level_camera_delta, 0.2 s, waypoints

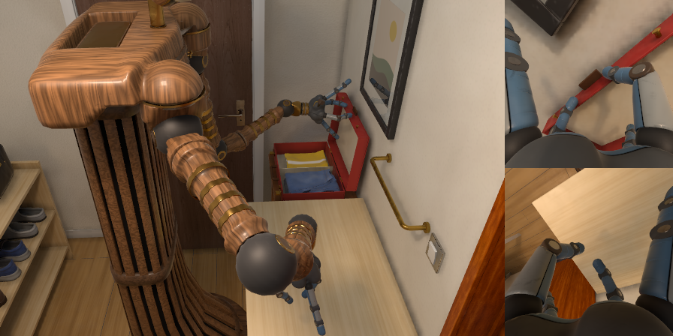R 130 1103 860, 0 100 0, 92 0 39, 30, tips 0 -25 179, 144 0 159, 0 25 178, -145 0 159. L 425 958 1793, 100 7 6, 6 0 -100, 76, tips 0 48 179, 144 0 160, 0 -48 179, -146 0 157. Base. Camera 1341, 0 58 81, 100 1 0

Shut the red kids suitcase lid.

R500500500500500500501t500500501i502500498m500501501r498500498 L523501501500500500501t500499500i503500497m500500500r500500501 B500500500
